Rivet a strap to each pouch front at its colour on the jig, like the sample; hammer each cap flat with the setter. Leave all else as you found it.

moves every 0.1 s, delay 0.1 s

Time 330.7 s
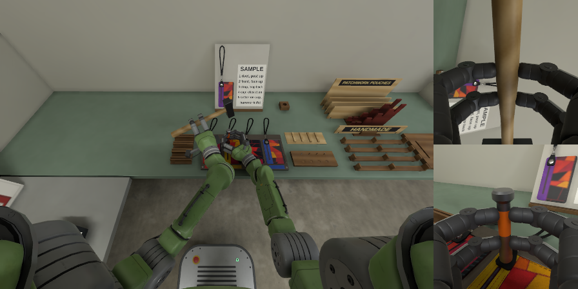C554 R514659380446497584584501555008t519487630i518510630m482511630r482488631e551628258 L482633369463500593487401495017t519518629i518485629m482485630r482515629e458640252 E500554

Ri502485490m502485490r502515492 L500420500510500474500r500472478
Ri502485490m502485490r502515492 L500481499502500494500m500531477r500474479
Ri502485490m502485490r502515492 L499579498490500524500
Ri502485490m502485490r502515492 L498524499497500506500i500530476m500527479r500470477
Ri502485490m502485490r502515492 L500421500510501474500r500472479
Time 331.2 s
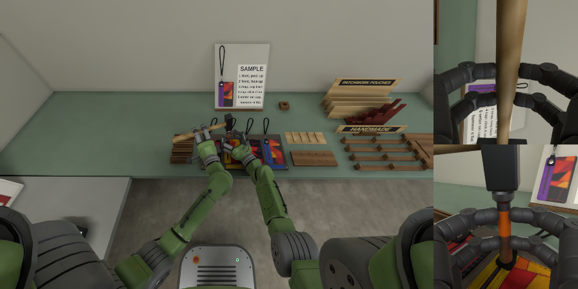C554 R514659380446497584584501555008t519487630i518510630m482511630r482487631e551628258 L482641369463500593495400498017t519517628i518484629m482486629r482517629e457641251 E500554

Ri502485490m502485490r502515492 L500481498502500494500
Ri502485491m502485491r502515493 L500582497490500525500
Ri502485490m502485490r502515492 L499539499496500511500r500470477
Ri502485490m502485490r502515492 L499430501509500477500r500472478
Ri502485490m502485490r502515492 L499405499511500469500
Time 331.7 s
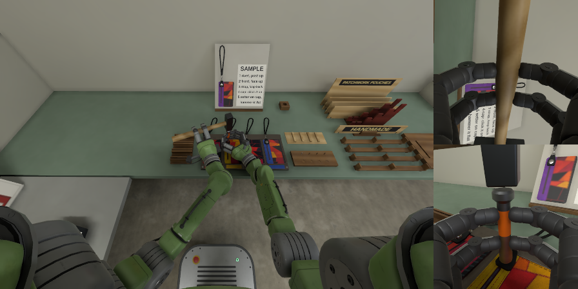C554 R514659380445497584584501555008t519487630i518510630m482510630r482487630e551628258 L482633369464499593487401494017t519518629i518485629m482484630r482515629e457641250 E500554

Ri502485490m502485491r502515493 L500428497509500476500
Ri502485490m502485490r502515492 L500463498505500488500
Ri502485490m502485490r502515492 L500487500502500496500
Ri502485490m502485490r502515492
Ri502485490m502485491r502515493
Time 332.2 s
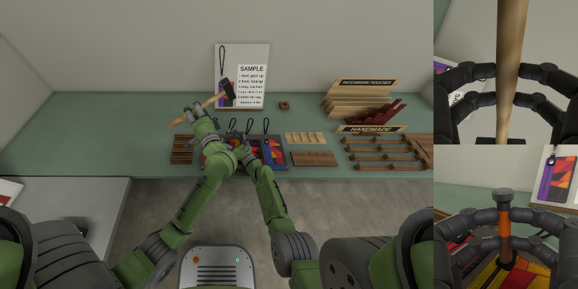C554 R514659380445497584584501555008t519487630i518510630m482511630r482487630e551628258 L482607369464500593460410484017t519518629i518485629m482485630r482515629e461637255 E500554

R500502498i502485490m502485491r502515493
R500495498i502485490m502485491r502515493
R500487499i502485490m502485490r502516492
R499480499i502485490m502485490r502516492e500490497 Le500501500
R499481498i502485490m502485490r502516492
